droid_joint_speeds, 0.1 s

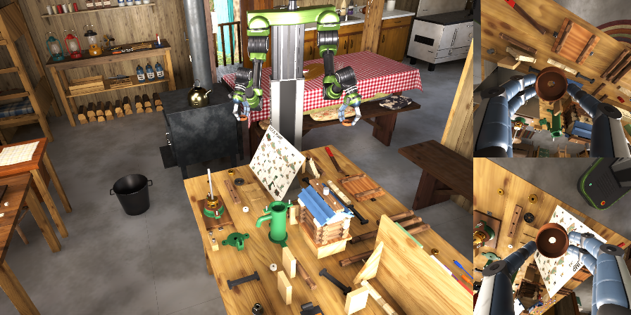R joints 18 21 126 -11 -108 -161, 522 -367 370, 8 9 -99, -75 67 0, 47, tips 0 -32 146, 12 33 147, -12 30 146. L joints -6 43 88 -21 -96 -145, 719 177 388, 7 -10 -99, 82 57 0, 47, tips 0 32 146, 12 -32 147, -12 -32 147. Torso joints 719. Base. Camera 2257 -423 1190, -84 0 -54, 4 100 -7

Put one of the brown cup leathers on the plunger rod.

[0.00, 0.00, 0.01, 0.00, 0.00, 0.00, 0.65, 0.000, 0.000, 0.000, 0.000, 0.000, 0.000, 0.000, 0.000, 0.000, 0.00, 0.00, 0.01, 0.00, 0.00, 0.00, 0.65, 0.000, 0.000, 0.000, 0.000, 0.000, 0.000, 0.000, 0.000, 0.000, 0.000, 0.021, -0.228, 0.12]
